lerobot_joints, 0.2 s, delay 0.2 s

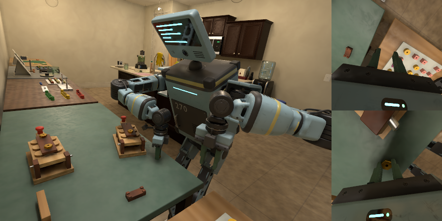R joints 108 7 -104 114 -101 78 -21, 320 30 14, 0 0 -100, -77 -64 0, 25. L joints 120 77 -86 131 -82 97 -111, 361 341 172, 0 0 -100, -27 96 0, 34. Torso joints 434. Base. Camera 831 620 512, -64 -71 -31, -76 64 10
{"right_j1.pos": 108.2, "right_j2.pos": 7.1, "right_j3.pos": -104.5, "right_j4.pos": 113.7, "right_j5.pos": -101.0, "right_j6.pos": 78.4, "right_j7.pos": -21.5, "right_grip.pos": 23, "left_j1.pos": 119.8, "left_j2.pos": 77.2, "left_j3.pos": -86.2, "left_j4.pos": 130.5, "left_j5.pos": -82.3, "left_j6.pos": 96.5, "left_j7.pos": -110.8, "left_grip.pos": 31, "t1.pos": 434.0, "forward.pos": 0.0, "left.pos": 0.0, "turn_left.pos": 0.0}

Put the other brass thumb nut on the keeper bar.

{"right_j1.pos": 113.0, "right_j2.pos": 7.9, "right_j3.pos": -98.7, "right_j4.pos": 116.1, "right_j5.pos": -94.3, "right_j6.pos": 82.4, "right_j7.pos": -21.3, "right_grip.pos": 0, "left_j1.pos": 119.7, "left_j2.pos": 77.2, "left_j3.pos": -86.2, "left_j4.pos": 130.5, "left_j5.pos": -82.3, "left_j6.pos": 96.5, "left_j7.pos": -110.8, "left_grip.pos": 31, "t1.pos": 434.0, "forward.pos": 0.0, "left.pos": 0.0, "turn_left.pos": 0.0}
